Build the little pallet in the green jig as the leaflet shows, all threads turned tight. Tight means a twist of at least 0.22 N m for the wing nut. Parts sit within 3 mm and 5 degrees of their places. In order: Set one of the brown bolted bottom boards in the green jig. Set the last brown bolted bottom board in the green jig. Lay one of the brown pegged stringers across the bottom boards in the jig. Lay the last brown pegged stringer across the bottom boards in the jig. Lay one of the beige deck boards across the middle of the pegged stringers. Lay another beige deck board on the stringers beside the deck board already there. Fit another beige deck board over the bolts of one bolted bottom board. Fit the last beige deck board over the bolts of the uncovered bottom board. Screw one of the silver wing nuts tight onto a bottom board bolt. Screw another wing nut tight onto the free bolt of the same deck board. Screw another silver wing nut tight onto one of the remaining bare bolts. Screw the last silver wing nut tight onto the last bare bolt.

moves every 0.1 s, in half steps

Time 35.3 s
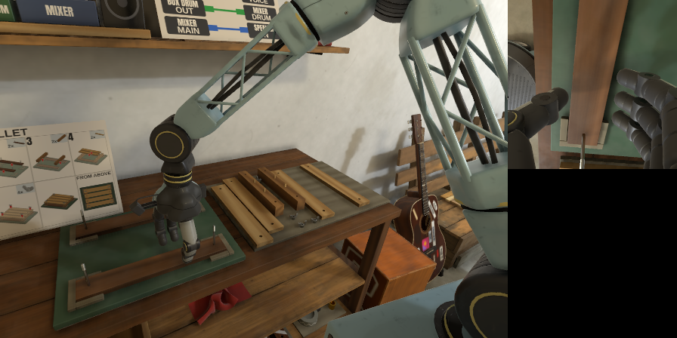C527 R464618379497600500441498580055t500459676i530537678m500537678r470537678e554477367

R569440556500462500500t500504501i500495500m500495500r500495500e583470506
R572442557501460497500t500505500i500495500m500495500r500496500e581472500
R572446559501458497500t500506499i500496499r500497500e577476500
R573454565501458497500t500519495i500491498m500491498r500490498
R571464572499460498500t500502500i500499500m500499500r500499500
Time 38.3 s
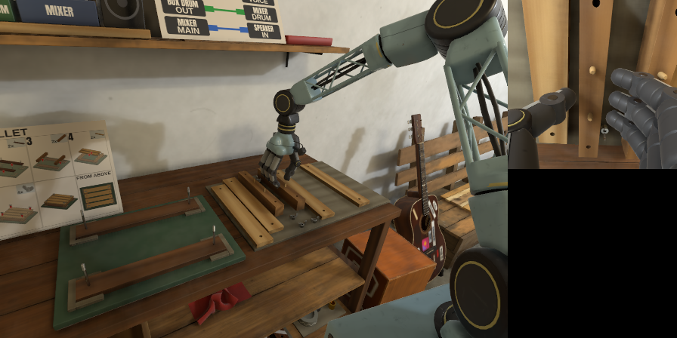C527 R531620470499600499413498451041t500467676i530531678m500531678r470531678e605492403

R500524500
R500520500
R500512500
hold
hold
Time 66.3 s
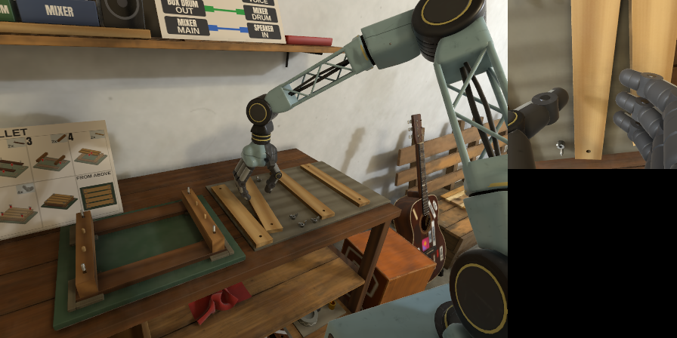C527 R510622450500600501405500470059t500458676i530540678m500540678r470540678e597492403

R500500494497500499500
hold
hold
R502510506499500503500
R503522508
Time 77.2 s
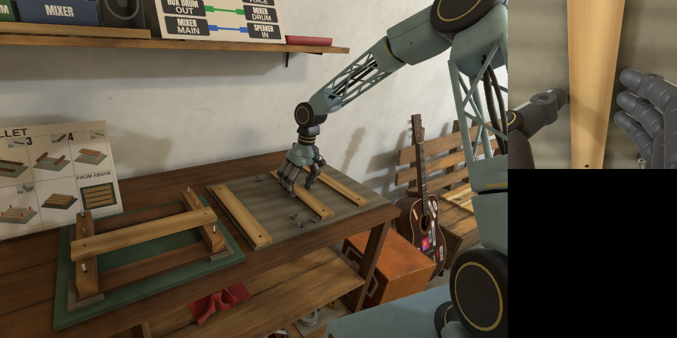C527 R549628470499600499411498455062t500456675i530542678m500542678r470542678e604486397

R500512500
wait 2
R500502500
Rt500501501i500498500m500498500r500498500
R502504499t500504500i500495500m500495500r500495500
Rt500505500
Ri500495500m500495500r500495500
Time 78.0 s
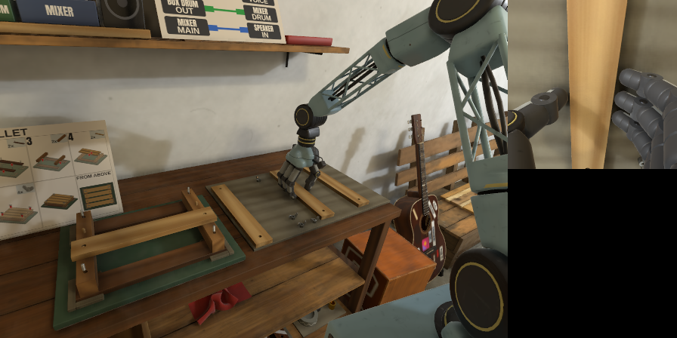C527 R549629470499600499411499455058t500457676i530540678m500538678r470538678e603487398

R500504500t500505500i500495500m500495500r500495500
Ri500495500m500495500r500495500
Rt500505500i500495500m500495500r500495500
Rt500501500i500495500m500501500r500501500
Ri500495500m500501500r500501500
Ri500494500
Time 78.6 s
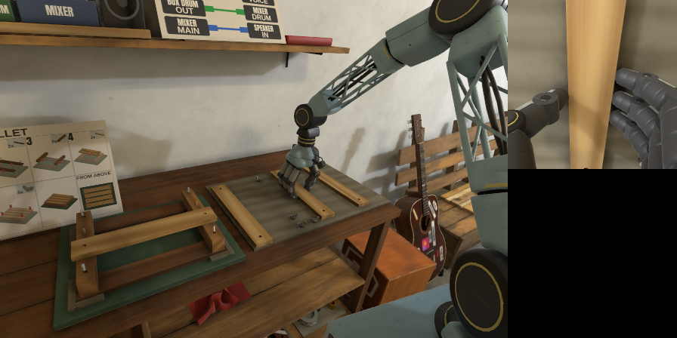C527 R549629470499600499411498455054t500458676i530535679m500535678r470535678e603487398

hold
Rt500501500i500494500
Ri500499500m500499500r500499500
Rt500513497i500493498m500493498r500493498
Rt500526493i500486496m500486496r500486496
Rt500534489i500482495m500482495r500482495
R497500499m500484496r500484496
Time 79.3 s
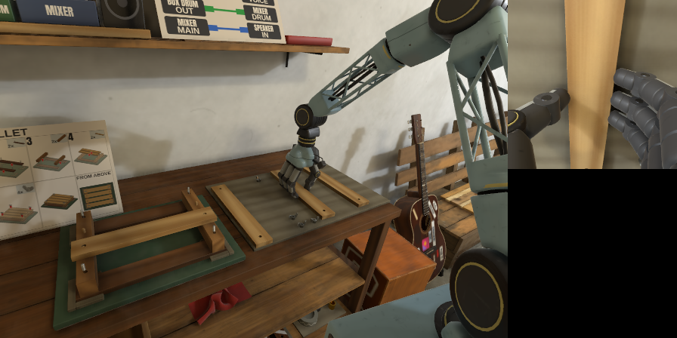C527 R549629470499600499411499455049t500460675i530533678m500533677r470533677e603487398

R494486496500498500500i500482495m500483496r500483496
R486470490500496500500
R463456473500486500500
R439454456500476500500
R421452446500468500500
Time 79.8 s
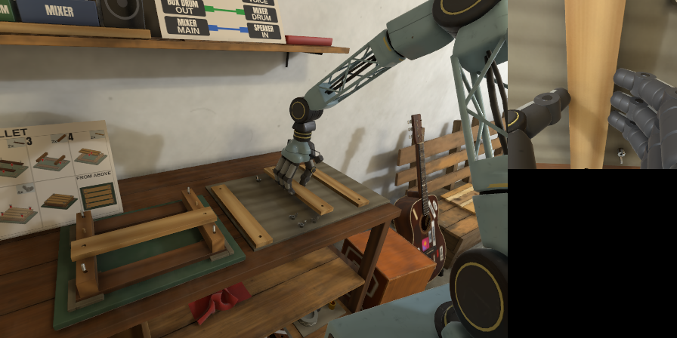C527 R542622465499600499415499447049t500461675i530533678m500533678r470533678e602483393

R414452440500466500500
R412450438500466500500
R412450438500466500500
R411452441498466501500
R411454441498464501500
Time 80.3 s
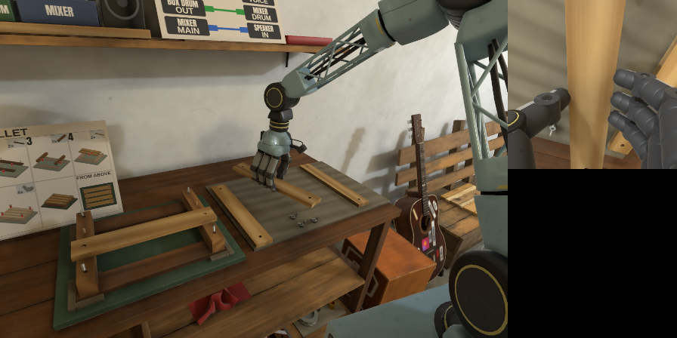C527 R520610449499600499435499424049t500461675i530533678m500533678r470533678e595478386

R408460440498464501500
R405464439500464500500
R405470439500462500500
R404472439500460500500
R402478440500460500500
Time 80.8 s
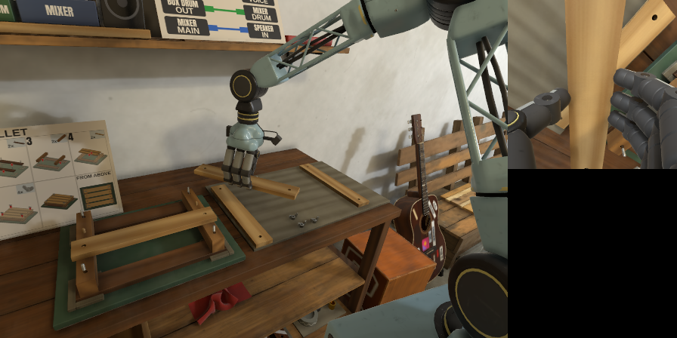C527 R496601434500600499464499407049t500461675i530533678m500533678r470533678e586478385

R400486442498460501500e454522521
R397492444498460501500e452528526
R400496447500460500500
R399500445500460500500
R400506447501460502500
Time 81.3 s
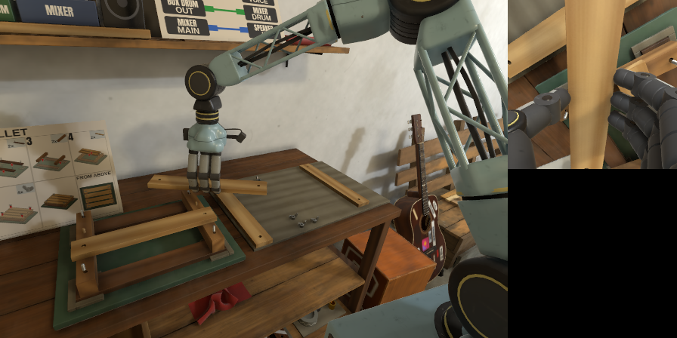C527 R470599420501600498499498400049t500461675i530533678m500533678r470533678e572485390

R401508449501460502500
R401510449501460502500
R401512449500460500500
R401512451500460500500
R408512452500464500500
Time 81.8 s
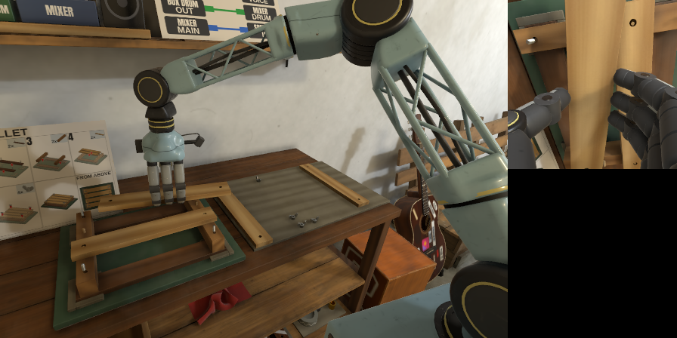C527 R445602407502600498534498406049t500461675i530533678m500533678r470533678e553496393

R421514458501468502500
R448522474501478502500
R476526487
R495518498501498502500
hold
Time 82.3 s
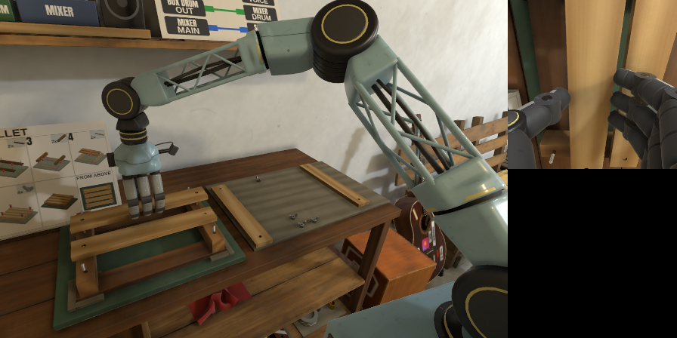C527 R433607401502600499549498413049t500461675i530533678m500533678r470533678e543504394

hold
hold
R500502500495500498500
R498504501490500495500
R497508503485500493500
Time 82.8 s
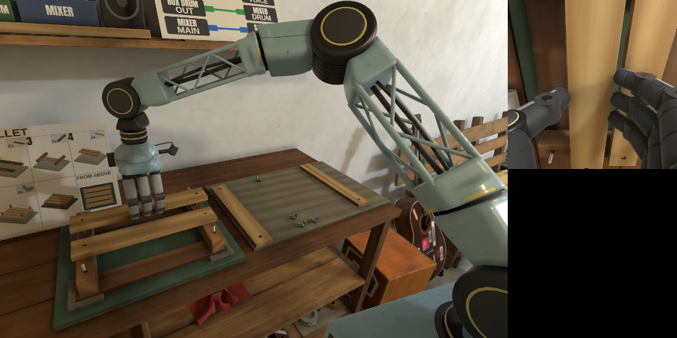C527 R433607401503600496549495413049t500461675i530533678m500533678r470533678e542505395

R498510501482500492500
R500508500485500493500
R500508500490500495500
R500508500
R500512500
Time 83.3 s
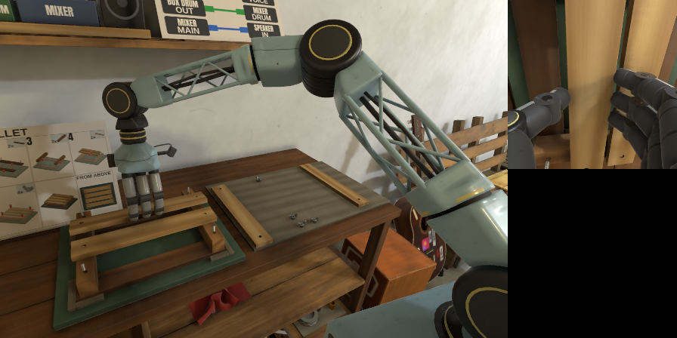C527 R433610401508599485549483414049t500461675i530533678m500533678r470533678e539512399

R501512502
R503510501
hold
hold
R500498500
hold
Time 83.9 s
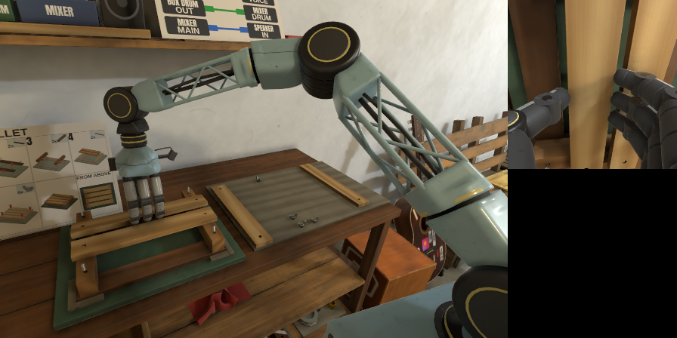C527 R433612401507599485549483414049t500461675i530533678m500533678r470533678e539513399

R500500500t500525493i500487497m500487497r500487497
R500502500t500509498i500495499m500496499r500496499
Rt500499500i500501500m500501500r500501500
R500502500
R502498499t500499500
R507484502500502500500i500501500m500501500r500501500e508498505
R515470507500506500500t500499500i500502500e521486505
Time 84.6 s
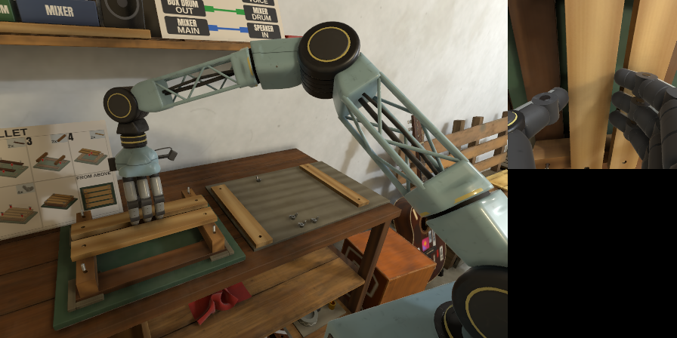C527 R433611401508599485548483414053t500458675i530534678m500535678r470535678e539513400

R544462522500514500500t500496500i500506500m500506500r500506500
R572462535500524500500t500497500i500507500m500506500r500507500
R594464547503530501500i500505500m500505500
R601464551503534501500t500500501m500503500
R603464550502534499500
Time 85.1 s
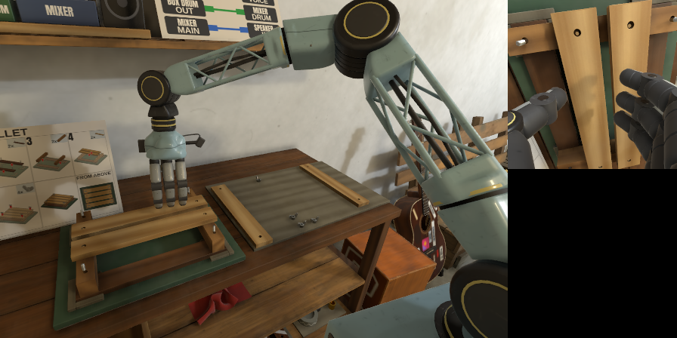C527 R451602410503599486530485406062t500456675i530541678m500541678r470541678e557500400

R604468552502534499500
R603476554502534499500
R603484556502534499500
R604490558501532497500
R605496560501530497500
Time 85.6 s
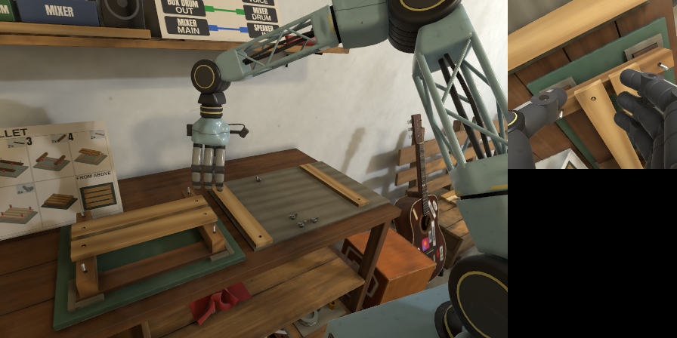C527 R477597424499599487500487401062t500456676i530541678m500541678r470542678e579487395

R605502560501530497500
R603508561504530499500
R600510559504530499500
R600512559503530497500
R603516561501528497500
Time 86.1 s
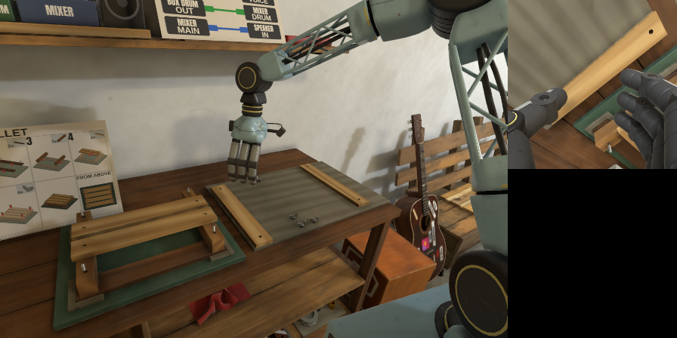C527 R503599439498599490474490404062t500456676i530541678m500541678r470542678e594481390

R601518561501528497500e547496496
R601520561503528497500e546500498
R599522562503528497500e537498497
R598522560504528499500e517490488
R599524562504526499500e509490488
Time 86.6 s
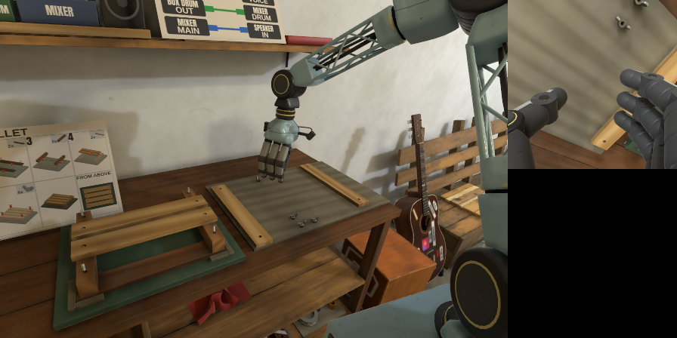C527 R528604454497600492450492414062t500456676i530541678m500541678r470542678e603480389

R599524562503526497500e500494489
R599524562503526497500e506500500
R596524561503526497500e503502503
R598524560503528497500e505504507
R596526561503528497500e511510513
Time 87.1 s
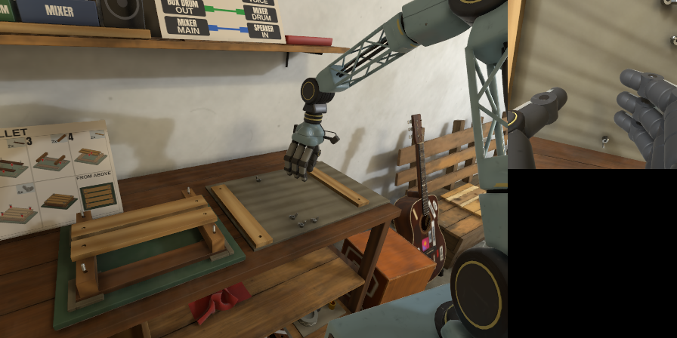C527 R553610470497600495431494427062t500456676i530541678m500541678r470542678e605480389

R598526560503526497500e508512516
R599526562504526499500e504514518
R596524561504526499500
R591524556503526497500
R582524549503522497500e511520524
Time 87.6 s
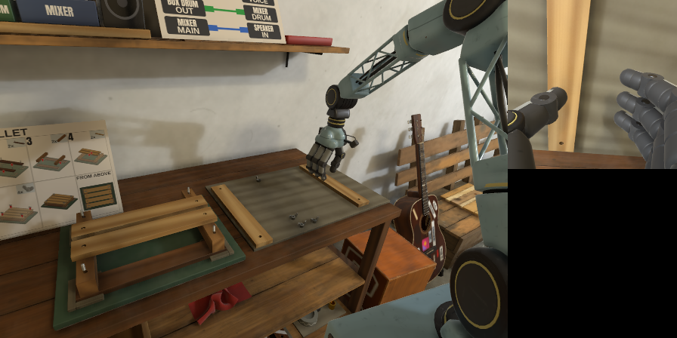C527 R578617486498600498416497445062t500456676i530541678m500541678r470542678e609484394

R552526532504514499500e500516519
R525526516504508499500
R508518505
hold
hold
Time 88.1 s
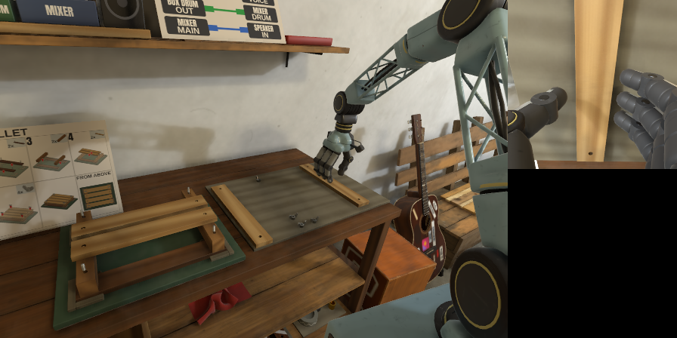C527 R585622490498600499412498452062t500456676i530541678m500541678r470542678e609487398

hold
hold
R497510499
R495522498
R495530498
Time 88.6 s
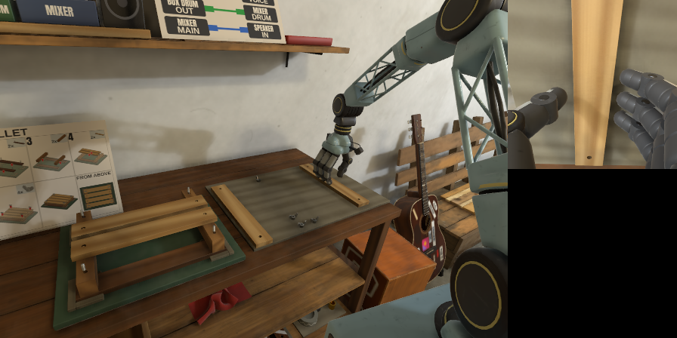C527 R585625490499600499413498452062t500456676i530541678m500541678r470542678e608488398

R496528499500498500500
R498522501
R498520501
R500512500
hold
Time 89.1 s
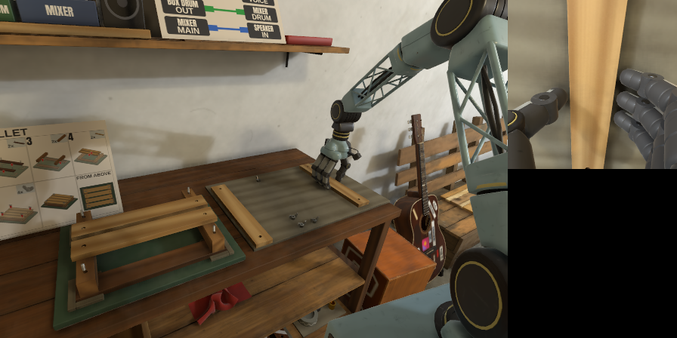C527 R584629490499600499413499451062t500456676i530541678m500541678r470542678e608490401

hold
R500502500
R500504500t500502499i500499500m500499500r500499500
Rt500505500i500495500m500495500r500495500
Rt500505500
Rt500505500m500495500r500495500
Rt500505500i500495500m500495500r500495500
Rt500505500i500495500r500495500
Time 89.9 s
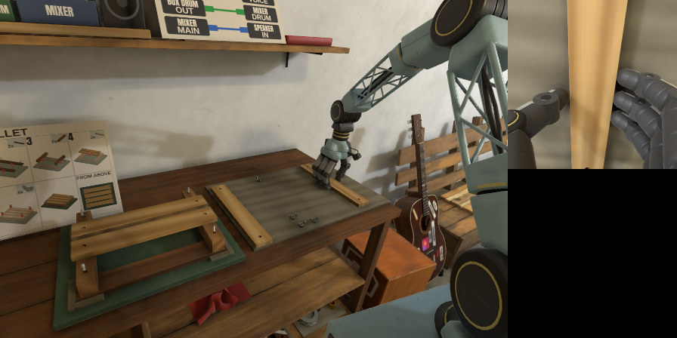C527 R584629490499600500413499451054t500459676i530537678m500536678r470536678e608490401

Rt500505500m500501500r500495500
Rt500501500i500495500m500501500r500501500
Rt500507498i500497499m500497499r500497499
Rt500520495i500491498m500489498r500490498
Rt500532490i500485496m500484496r500484496
Rt500533489i500483496m500483496r500482496
R499500498t500533489i500482496m500483496
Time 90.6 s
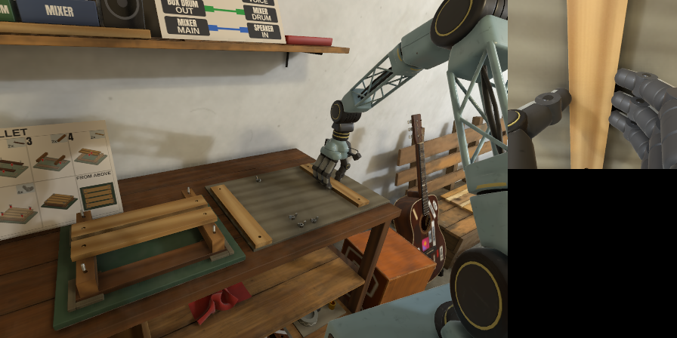C527 R584629490499600499413499451049t500462675i530534678m500534677r470534678e608490401

R494486494m500482496r500482495
R483470489500496500500
R456462473500490500500
R431462455500482500500
R413464442500478500500
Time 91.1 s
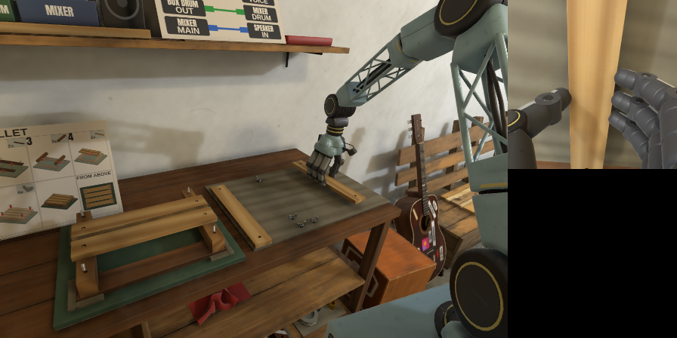C527 R574622484499600500418499443049t500462675i530534678m500534678r470534678e605486396

R409462437500478500500
R407464436498478501500
R405464437498478501500
R405462437498476501500
R405462439500476500500
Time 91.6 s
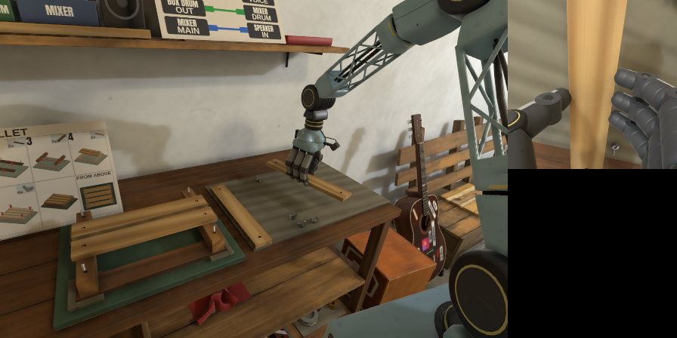C527 R550613467499600499431499428049t500462675i530534678m500534678r470534678e598478386

R405464439500476500500
R404466439498476501500
R404468439498476501500
R400470441498474501500
R399472443500474500500
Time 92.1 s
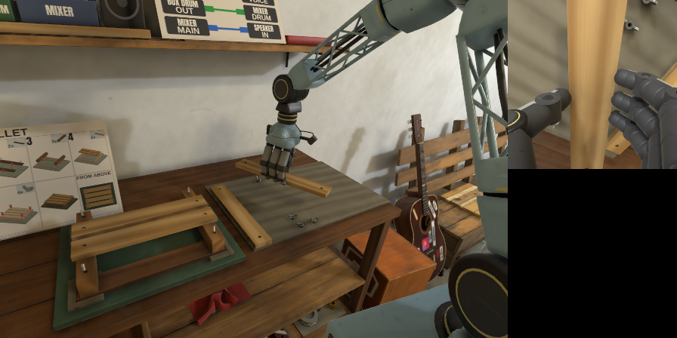C527 R525605452499600499448499414049t500462675i530534678m500534678r470534678e590474379

R397474446500472500500
R397478446498472501500
R394480447498470501500
R393484452498470501500
R391486452500470500500
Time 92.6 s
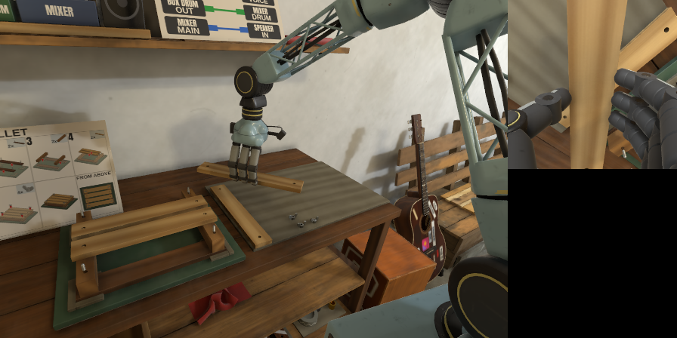C527 R499600439500600498472498404049t500462675i530534678m500534678r470534678e581475378

R391490457500468500500
R389492457501468502500
R388496460501466502500
R386498462501466502500
R385502465500466500500
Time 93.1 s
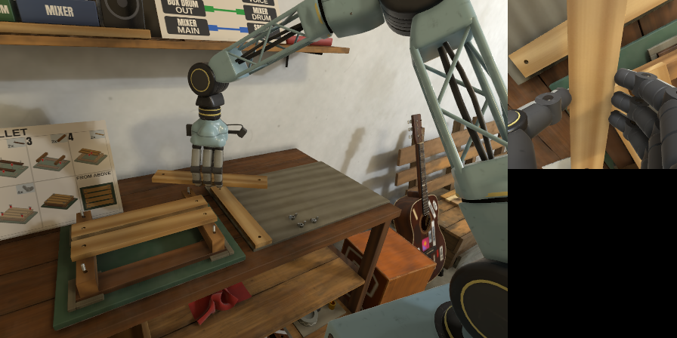C527 R470599429500600499501499400049t500462675i530534678m500534678r470534678e567481383

R386504467500466500500
R387506469500464500500
R387506469501464502500
R386506467501464502500
R387504469501464502500
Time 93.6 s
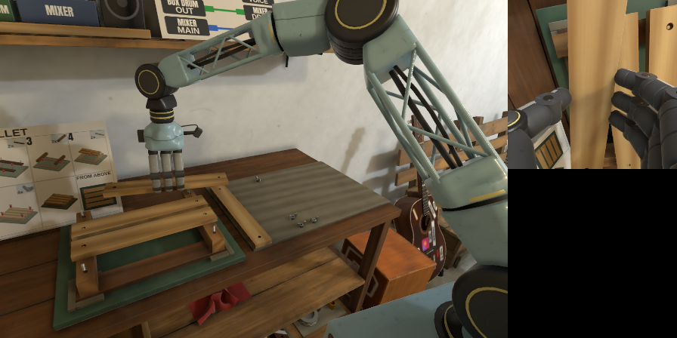C527 R441600420501600498532498405049t500462675i530534678m500534678r470534678e548495388

R394506470501468502500
R408508474501472502500
R437514480501480502500
R467520491501488502500
R489516500
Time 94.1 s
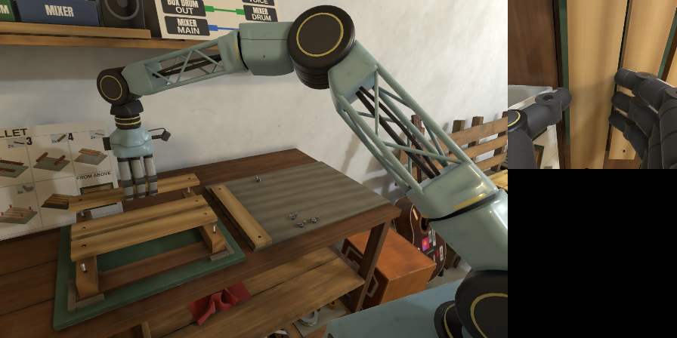C527 R424604416501600498550498413049t500462675i530534678m500534678r470534678e532507389

hold
hold
R502498499
hold
R500504500495500498500
R500508500487500494500
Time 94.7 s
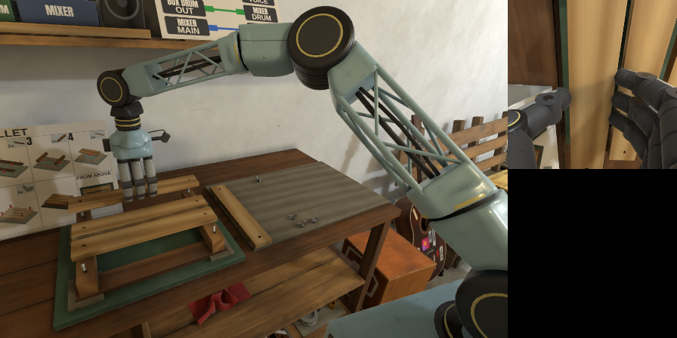C527 R424604415501600498550497413049t500462675i530534678m500534678r470534678e532508389

R499512503485500493500
R499512503487500494500
R500510500494500496500
R500514500
R500516500499500498500
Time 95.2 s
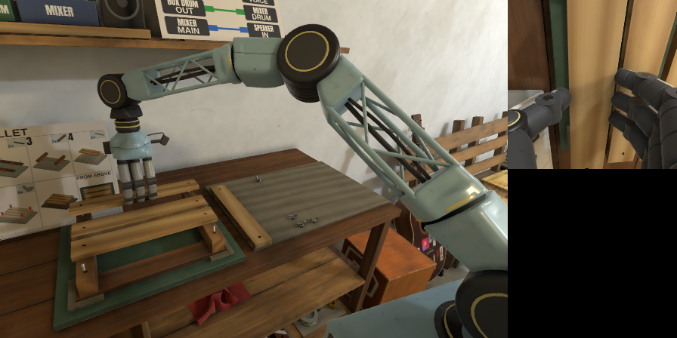C527 R423608416506599489549488414049t500462675i530534678m500534678r470534678e529515392

R501516502497500499500
R501518502495500498500
R500518500495500498500
R500512500
hold
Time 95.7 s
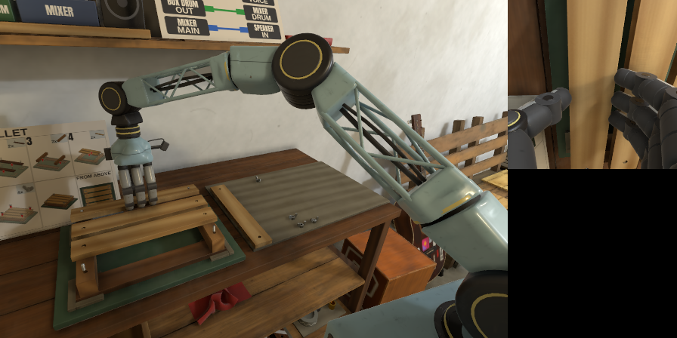C527 R423612416508599486549484414049t500462675i530534678m500534678r470534678e527518394

hold
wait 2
R501502502t500517496i500491498m500491498r500491498
Rt500501500i500499500m500499500r500499500
R500502500t500499500i500501500m500501500r500501500
R502500499
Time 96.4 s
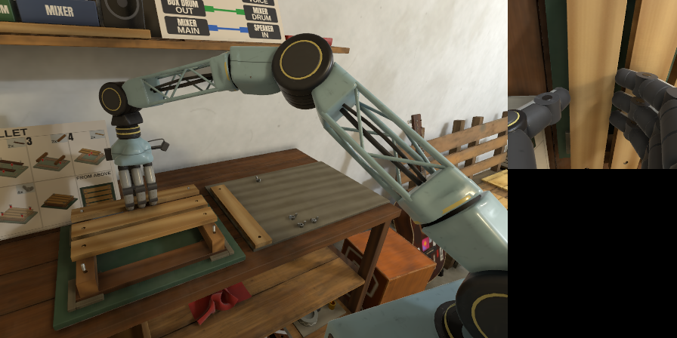C527 R423612416507599486549484414052t500460676i530535678m500535678r470535678e527518394

R508486499500502500500t500500499i500501500m500501500r500501500
R517470500500508500500t500501500
R542464504502518499500t500497500i500504500m500504500r500504500
R564470507502530499500t500495500i500506500m500506500r500506500
R581476507504536501500t500497500
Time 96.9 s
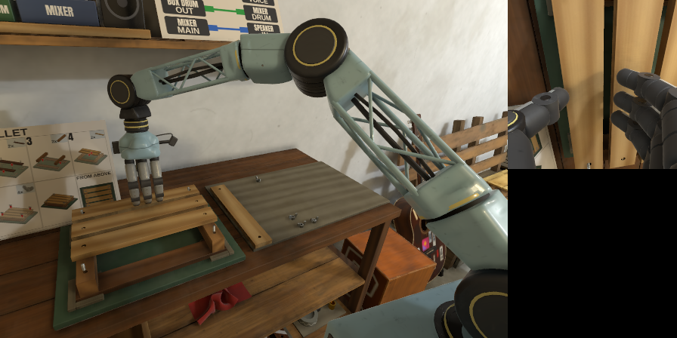C527 R431607416506599487538485409058t500458675i530538678m500538678r470538678e534510393

R586472507504540501500
R587472505504540501500
R588474508504540501500
R588474508504540499500
R586474509504540499500
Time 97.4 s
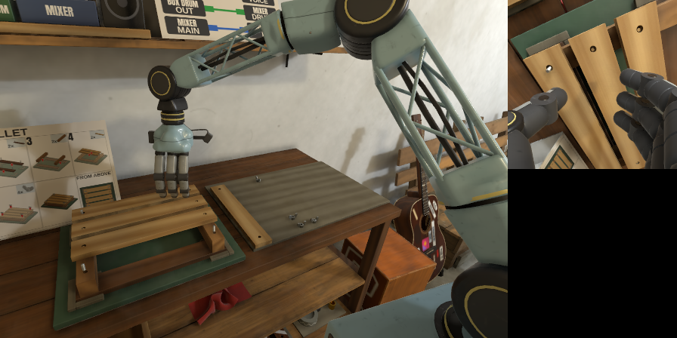C527 R453600418501600490504490401061t500456675i530541678m500541678r470541678e554491387

R582480509502540499500
R582484509502540499500
R579488512504540499500
R572492512504540499500
R567500514504540499500
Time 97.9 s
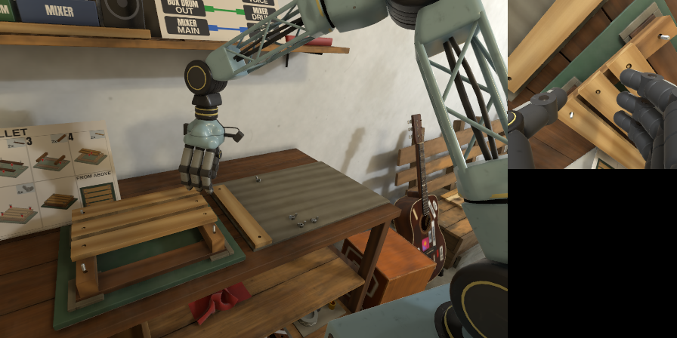C527 R473597421498600494469494405062t500456675i530541678m500541678r470541678e567478378

R561508516504540499500
R556516518504540499500
R550524520502540499500
R540536524501540497500
R533546526501540497500
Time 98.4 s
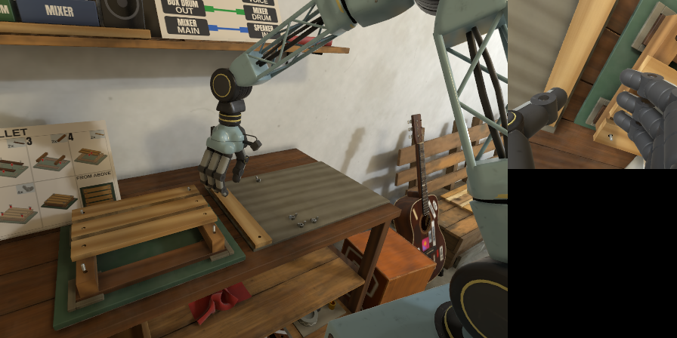C527 R486602426498600497437496422062t500456675i530541678m500541678r470541678e572474373

R525554529501540497500
R524560530502540499500
R518560527502538499500
R515554524502532499500
R510546516502522499500
